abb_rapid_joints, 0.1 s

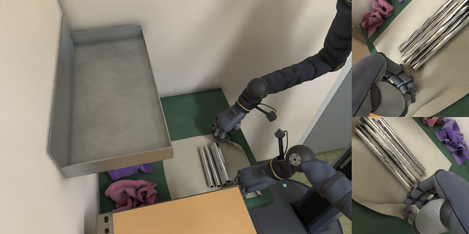R joints -22 12 -5 113 11 -53 -2, 375 -212 12, 0 0 -100, 98 19 0, 0, tips 17 46 120, 21 58 123, 4 60 123, -13 61 121, -28 63 109. L joints 23 20 -77 99 -6 -68 66, 391 -16 13, 0 0 -100, -96 26 0, 0, tips 16 -50 118, 20 -58 123, 4 -57 122, -12 -60 122, -28 -61 110. Torso joints 916. Camera 713 286 818, -18 -62 -76, -96 28 -1
T_ROB_R: MoveAbsJ [-21.7,12.0,-4.9,112.6,10.7,-52.8,-2.2], vmax, fine, tool0;
T_ROB_R: g_MoveTo 0.0;
T_ROB_R: Set_thumb [16.5,45.6,119.6];
T_ROB_R: Set_index [21.0,57.5,122.9];
T_ROB_R: Set_middle [3.9,60.4,122.7];
T_ROB_R: Set_ring [-12.5,61.2,121.5];
T_ROB_R: Set_little [-27.9,62.9,109.2];
T_ROB_L: MoveAbsJ [23.2,19.9,-76.5,99.2,-6.3,-68.1,66.3], vmax, fine, tool0;
T_ROB_L: g_MoveTo 0.0;
T_ROB_L: Set_thumb [16.0,-49.8,117.9];
T_ROB_L: Set_index [20.4,-57.7,123.1];
T_ROB_L: Set_middle [4.0,-57.4,122.4];
T_ROB_L: Set_ring [-12.3,-59.6,121.8];
T_ROB_L: Set_little [-27.6,-61.3,109.5];
Set_torso [916.1];

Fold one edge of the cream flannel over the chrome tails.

T_ROB_R: MoveAbsJ [-21.2,12.1,-4.9,112.1,10.8,-52.7,-2.3], vmax, fine, tool0;
T_ROB_R: Set_thumb [18.7,63.1,109.9];
T_ROB_R: Set_index [20.4,46.2,118.8];
T_ROB_R: Set_middle [3.9,56.1,121.4];
T_ROB_R: Set_ring [-12.5,59.2,121.4];
T_ROB_R: Set_little [-27.9,61.4,109.2];
T_ROB_L: MoveAbsJ [23.5,19.5,-76.4,98.3,-6.0,-67.8,66.2], vmax, fine, tool0;
T_ROB_L: g_MoveTo 8.4;
T_ROB_L: Set_thumb [14.9,-35.1,124.3];
T_ROB_L: Set_index [20.6,-60.4,124.9];
T_ROB_L: Set_middle [4.0,-58.9,125.0];
T_ROB_L: Set_ring [-12.3,-58.1,121.8];
T_ROB_L: Set_little [-27.4,-59.9,109.5];
